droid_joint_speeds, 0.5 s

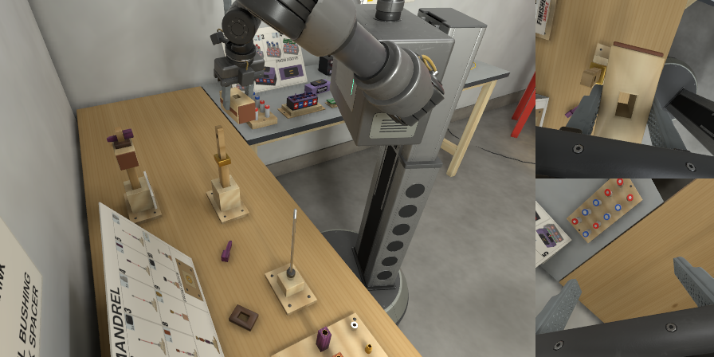R joints -22 147 27 94 -75 50 127, 471 -422 442, 0 0 -100, 0 100 0, 110. L joints 129 25 -102 123 -63 23 -48, 436 97 340, 11 -21 -97, -88 -47 0, 50. Torso joints 719. Base. Camera 398 895 724, -4 -78 -63, -100 5 0

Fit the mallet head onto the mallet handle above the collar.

[0.01, 0.00, 0.00, 0.01, 0.00, 0.00, 0.01, 0.00, -0.01, 0.12, -0.05, 0.00, 0.00, 0.02, -0.25, 0.64, 0.000, 0.000, 0.000, 0.000]
